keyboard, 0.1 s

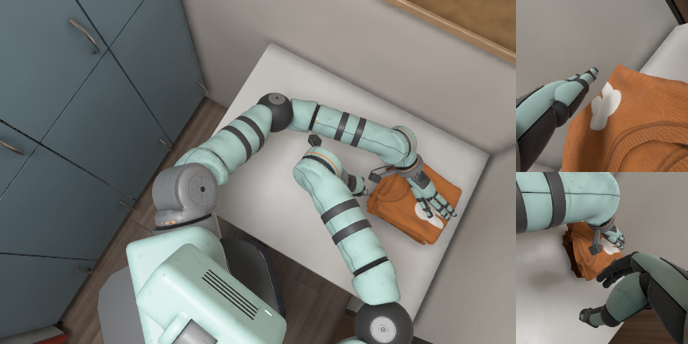R 191 943 188, -10 99 2, 99 10 -11, 44, tips 13 11 104, 18 67 106, 3 68 105. L 412 1061 183, 20 97 -16, -74 26 63, 25, tips 46 -87 62, 22 -121 81, 3 -129 86. Base. Camera 1146, 0 97 23, 100 0 0

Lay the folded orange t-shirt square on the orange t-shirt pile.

R> z6 thumb 0 -5 0 index 0 5 0 middle 0 5 0 L> a2 r4 w2 j1
